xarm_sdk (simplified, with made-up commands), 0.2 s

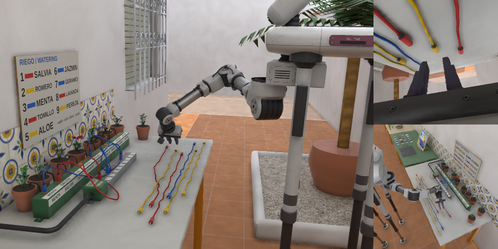R 719 -252 69, 4 -68 -74, 100 7 -1, 26. Base. Camera 89 1435 592, 31 -92 -23, -95 -32 2
arm.set_servo_cartesian([718.6, -252.0, 68.5, -179.6, 42.6, 94.4])
arm.set_gripper_position(198)
base.move(0.0, 0.0, 0.0)

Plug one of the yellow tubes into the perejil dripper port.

arm.set_servo_cartesian([717.4, -253.7, 55.8, -179.4, 45.1, 97.0])
